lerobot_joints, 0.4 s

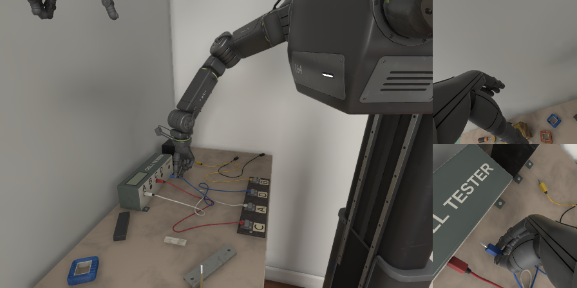R joints 66 62 -117 93 -114 46 -22, 403 -353 51, 23 50 -84, -31 -78 -55, 5, tips 12 28 104, 20 46 106, 5 45 105, -9 35 47, -18 35 42. L joints 135 15 -113 100 94 -68 82, 510 -15 531, 0 0 -100, -100 0 0, 81, tips 13 10 103, 18 -89 104, 3 -90 105, -11 -90 102, -24 -88 86. Torso joints 911. Base. Camera 336 434 487, -9 -92 -37, -100 9 1
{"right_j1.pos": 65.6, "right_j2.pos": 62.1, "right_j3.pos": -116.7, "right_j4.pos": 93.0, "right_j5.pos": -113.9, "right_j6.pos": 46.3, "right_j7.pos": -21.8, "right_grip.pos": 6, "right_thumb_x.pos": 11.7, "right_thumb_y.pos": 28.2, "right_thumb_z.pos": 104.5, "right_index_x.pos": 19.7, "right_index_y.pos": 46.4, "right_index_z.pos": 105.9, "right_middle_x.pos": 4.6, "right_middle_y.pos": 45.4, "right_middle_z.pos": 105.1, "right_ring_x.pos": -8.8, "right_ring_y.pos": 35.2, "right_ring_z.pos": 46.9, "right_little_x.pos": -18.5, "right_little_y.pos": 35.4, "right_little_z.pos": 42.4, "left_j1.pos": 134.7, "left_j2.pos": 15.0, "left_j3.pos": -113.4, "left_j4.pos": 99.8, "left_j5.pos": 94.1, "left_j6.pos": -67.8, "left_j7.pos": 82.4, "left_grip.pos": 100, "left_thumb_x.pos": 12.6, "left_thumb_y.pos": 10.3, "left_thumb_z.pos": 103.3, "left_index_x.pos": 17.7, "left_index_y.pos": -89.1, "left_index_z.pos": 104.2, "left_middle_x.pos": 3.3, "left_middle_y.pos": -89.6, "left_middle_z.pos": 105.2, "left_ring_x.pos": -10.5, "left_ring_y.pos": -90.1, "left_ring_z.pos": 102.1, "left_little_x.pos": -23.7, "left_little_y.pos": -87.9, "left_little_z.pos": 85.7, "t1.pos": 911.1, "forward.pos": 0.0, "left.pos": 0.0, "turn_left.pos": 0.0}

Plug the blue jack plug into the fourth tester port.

{"right_j1.pos": 65.8, "right_j2.pos": 60.3, "right_j3.pos": -115.6, "right_j4.pos": 88.9, "right_j5.pos": -109.6, "right_j6.pos": 47.0, "right_j7.pos": -24.0, "right_grip.pos": 0, "right_thumb_x.pos": 13.6, "right_thumb_y.pos": 40.8, "right_thumb_z.pos": 100.6, "right_index_x.pos": 18.2, "right_index_y.pos": 38.8, "right_index_z.pos": 102.9, "right_middle_x.pos": 4.5, "right_middle_y.pos": 40.4, "right_middle_z.pos": 102.8, "right_ring_x.pos": -9.0, "right_ring_y.pos": 35.3, "right_ring_z.pos": 46.8, "right_little_x.pos": -18.1, "right_little_y.pos": 35.5, "right_little_z.pos": 42.2, "left_j1.pos": 134.7, "left_j2.pos": 15.0, "left_j3.pos": -113.4, "left_j4.pos": 99.8, "left_j5.pos": 94.1, "left_j6.pos": -67.8, "left_j7.pos": 82.5, "left_grip.pos": 100, "left_thumb_x.pos": 12.6, "left_thumb_y.pos": 10.3, "left_thumb_z.pos": 103.3, "left_index_x.pos": 17.7, "left_index_y.pos": -89.1, "left_index_z.pos": 104.2, "left_middle_x.pos": 3.3, "left_middle_y.pos": -89.6, "left_middle_z.pos": 105.2, "left_ring_x.pos": -10.5, "left_ring_y.pos": -90.1, "left_ring_z.pos": 102.1, "left_little_x.pos": -23.7, "left_little_y.pos": -87.9, "left_little_z.pos": 85.7, "t1.pos": 911.1, "forward.pos": 0.0, "left.pos": 0.0, "turn_left.pos": 0.0}
